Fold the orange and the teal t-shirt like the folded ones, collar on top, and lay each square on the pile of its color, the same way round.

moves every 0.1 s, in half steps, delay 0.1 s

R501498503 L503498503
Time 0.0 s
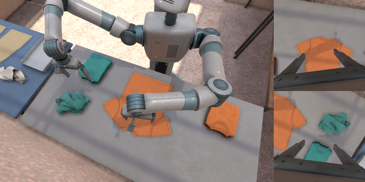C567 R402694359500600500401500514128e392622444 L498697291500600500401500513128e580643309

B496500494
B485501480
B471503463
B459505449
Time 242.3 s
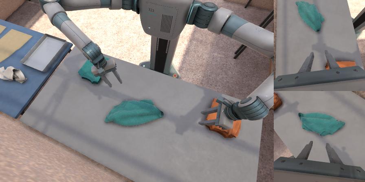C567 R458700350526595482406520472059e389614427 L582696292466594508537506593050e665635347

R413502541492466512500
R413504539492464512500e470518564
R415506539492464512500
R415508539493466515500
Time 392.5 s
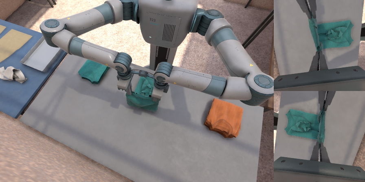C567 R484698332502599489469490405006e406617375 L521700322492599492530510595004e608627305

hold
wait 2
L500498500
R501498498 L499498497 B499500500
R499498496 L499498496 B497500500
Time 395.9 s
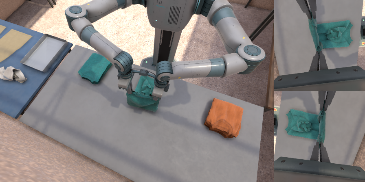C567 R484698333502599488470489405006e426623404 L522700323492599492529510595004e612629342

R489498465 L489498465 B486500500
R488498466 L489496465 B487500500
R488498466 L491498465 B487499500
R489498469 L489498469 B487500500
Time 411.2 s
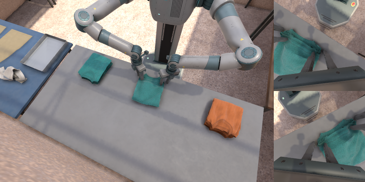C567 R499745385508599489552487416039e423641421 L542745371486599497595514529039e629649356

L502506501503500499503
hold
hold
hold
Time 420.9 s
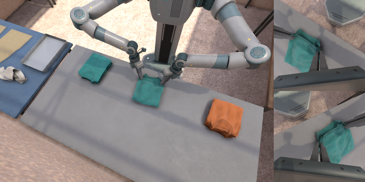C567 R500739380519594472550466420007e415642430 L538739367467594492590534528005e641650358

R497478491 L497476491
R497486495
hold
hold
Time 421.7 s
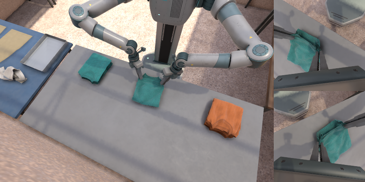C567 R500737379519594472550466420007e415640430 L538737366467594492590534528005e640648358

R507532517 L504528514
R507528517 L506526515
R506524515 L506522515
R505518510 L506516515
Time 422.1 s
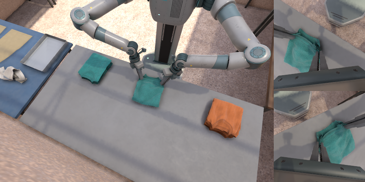C567 R500742381519594472550466420007e415645429 L539741368466594492590534527005e640652358

R503512509 L506510513500498500510
R502508507 L507506511501498496505
L508502509502500494504
L508500507503500492500
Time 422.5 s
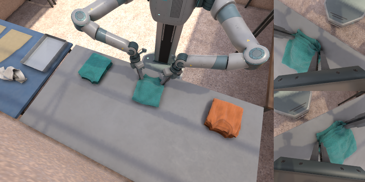C567 R501744382519594472550466420007e415646429 L540743370468594492590533528018e640653358

L511498506501500490510
L513498504501500490500
L513498504504500489500
L515498505504500489500
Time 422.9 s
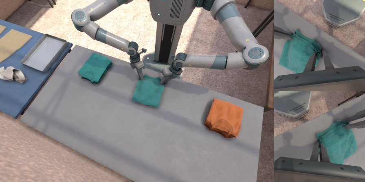C567 R501744382519594472550466420007e415646429 L541743370473596493592528529028e638651358

L515498505504500487506
L513498506503500484500
L511496506505500485503
L507494504
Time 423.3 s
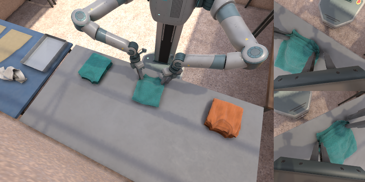C567 R501744382519594472550466420007e415646429 L543743371480598496593520529037e635649357

L506492502502500494504
L503486503
L499482502500500500503
L497476501
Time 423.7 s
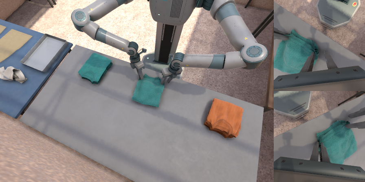C567 R501744382519594472550466420007e415646429 L544741371482598497594518529044e634647357

L496472501500500500504
L494468500
L494466500
L494474500
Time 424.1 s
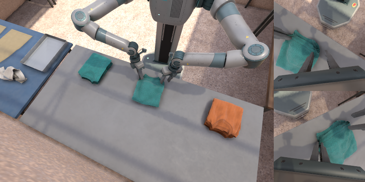C567 R501744382519594472550466420007e415646429 L543737371482598497594518529048e634644356

hold
hold
hold
hold
hold
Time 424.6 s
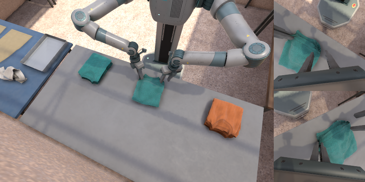C567 R501744382519594472550466420007e415646429 L542735370483598497594518529048e634643356

L494510506501496498500
L486522510501492496500e465508492
L484530511502488494500e458512492
L484530509500486494500e460520493
L489528507e472518495
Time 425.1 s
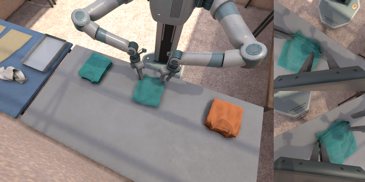C567 R501744382519594472550466420007e415646429 L541738372485599497593515533048e628645355

L496526505e482522498
L499522502500496500500e492516499
L501520503e496518501
L501516503
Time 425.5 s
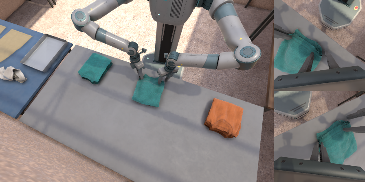C567 R501744382519594472550466420007e415646429 L540743372486599496592514537048e626648355

L501514503500500500500
L501512503
L499512502
hold
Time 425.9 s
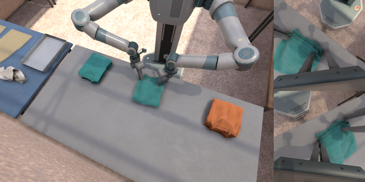C567 R501744382519594472550466420007e415646429 L540745372486599496592514537048e626649355

hold
hold
hold
L500504500499500502493
L496504499499500504488
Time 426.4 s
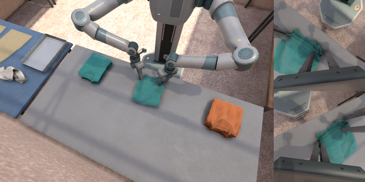C567 R501744382519594472550466420007e415646429 L539745372486599496592514537043e626649355

L494504498498500506500
L496504501498500506495
L494504500498500506500
L496504499498500506492
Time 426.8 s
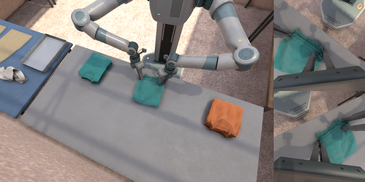C567 R501744382519594472550466420007e415646429 L538745372483598495591518537032e627650355

L494504498497500508500
L494504498497500509495
L494504498496500511500
L494504498496500513493
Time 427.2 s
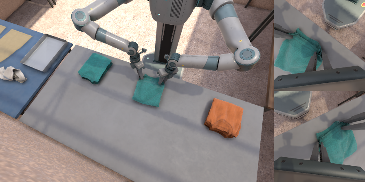C567 R501744382519594472550466420007e415646429 L537745371478597493590523537020e630652356

L494504498495500515500
L494504500492500516494
L494504500492500516500
L496504499496498513496
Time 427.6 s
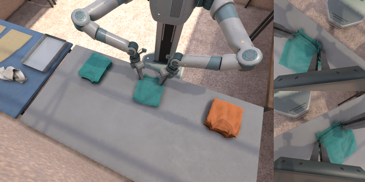C567 R501744382519594472550466420007e415646429 L536745371470595489588532535011e634654357

L496504499497500509500
hold
L499504502499500502500
hold
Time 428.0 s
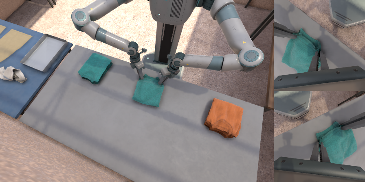C567 R501744382519594472550466420007e415646429 L536745370466593488586536535008e637656358

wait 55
L500504500
R500498500 L500502500
R500496500 L500498500
R500494500 L500492500
R501492498 L501488498
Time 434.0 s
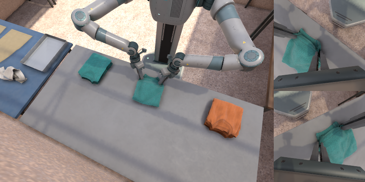C567 R501744382519594472550466420007e415646429 L536745370466593488586536535008e637656358

R499490497 L501484498
R499490497 L501482496
R499486497 L499480496
R497484495 L498478493
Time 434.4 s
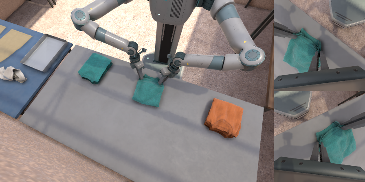C567 R501742381519594472550466420007e415645429 L535742370466593488586536535008e637654358

R496480492 L499474491
R495476490 L497472489
R496472488 L498470487
R496470488 L498472487
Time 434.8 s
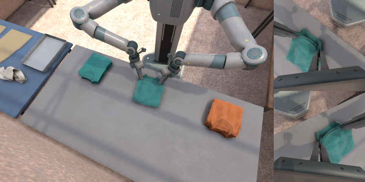C567 R500739379519594472550466420007e415642430 L535738368466593488586536535008e637651357

R497476491 L499478489
hold
hold
hold
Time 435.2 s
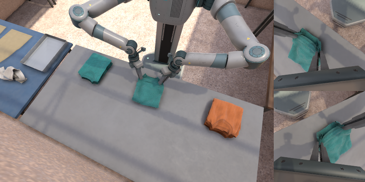C567 R499736378519594472550466420007e415640430 L535736366466593488586536535008e638649357

hold
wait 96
R499486502502506494500 L501486503506494502500
R501472503505510491500 L501472503509490503500
R501460503507514485500 L501460504515486505500
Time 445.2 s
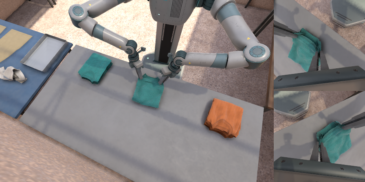C567 R499735378520594472547466419007e414639431 L535734366465593489585536538008e638648358

R501456503509516486500e488476517 L501456504515486505500e518474504
R501454504509516484500e490476518 L503452505517484506500
R501452503509516484500 L503450505516484508500
R501450504509516484500 L502450507516484508500
